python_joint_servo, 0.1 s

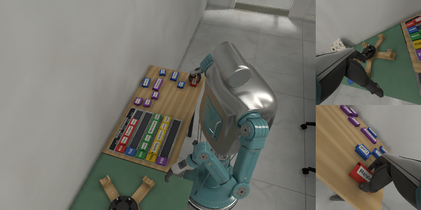R joints -47 0 72 97 78 -54 -53, -29 -575 19, 0 0 -100, 85 -53 0, 28, tips 15 17 124, 15 76 125, 7 43 71. L joints 19 27 -10 140 22 -110 29, 402 237 227, 0 0 -100, -100 0 0, 96, tips 15 12 123, 21 -106 124, 4 -106 125. Torso joints 375. Base. Camera 655 804 1450, -18 -64 -75, -96 29 -2
right.servo_j([-0.820, -0.006, 1.254, 1.691, 1.366, -0.950, -0.928])
right.gripper.move(0.028)
right.move_thumb(0.015, 0.017, 0.124)
right.move_index(0.015, 0.076, 0.125)
right.move_middle(0.007, 0.043, 0.071)
left.servo_j([0.339, 0.470, -0.180, 2.438, 0.377, -1.919, 0.498])
left.gripper.move(0.096)
left.move_thumb(0.015, 0.012, 0.123)
left.move_index(0.021, -0.106, 0.124)
left.move_middle(0.004, -0.106, 0.125)
torso.move(0.375)
base.move(0.000, 0.000, 0.000)

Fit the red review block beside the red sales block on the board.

right.servo_j([-0.857, -0.009, 1.275, 1.758, 1.369, -0.975, -0.870])
right.gripper.move(0.013)
right.move_thumb(0.016, 0.032, 0.122)
right.move_index(0.016, 0.061, 0.122)
right.move_middle(0.007, 0.043, 0.068)
